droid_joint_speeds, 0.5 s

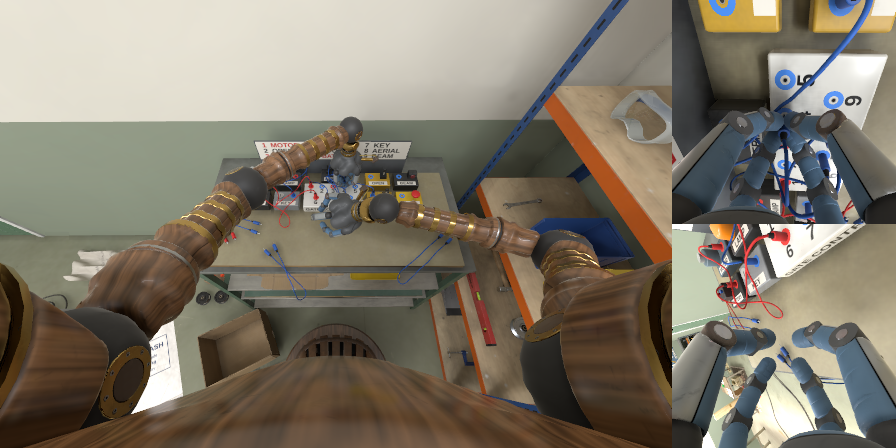R joints 56 56 -115 122 36 -46 -118, 558 45 180, 34 63 -70, -86 -10 -50, 33, tips 0 -27 178, 26 0 179, 0 26 179, -27 0 179. L joints 4 59 -73 54 51 -84 93, 790 -39 96, 4 4 -100, -70 -71 -6, 7, tips 0 14 180, 13 -1 179, 0 -13 179, -13 -1 179. Torso joints 572. Base. Head 0 60. Camera 105 -2 919, 50 0 -87, 0 -100 0

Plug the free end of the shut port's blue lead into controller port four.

[0.00, 0.00, 0.00, 0.00, 0.00, 0.00, 0.00, 0.83, 0.000, 0.000, 0.000, 0.000, 0.000, 0.000, 0.000, 0.000, 0.000, 0.000, 0.000, 0.000, -0.01, -0.01, 0.00, -0.03, 0.00, 0.02, -0.01, 1.00, 0.000, -0.018, -0.018, -0.025, 0.001, -0.030, 0.000, 0.026, -0.030, 0.024, 0.001, -0.030, 0.000, 0.000, 0.000, 0.000, 0.00, 0.00]
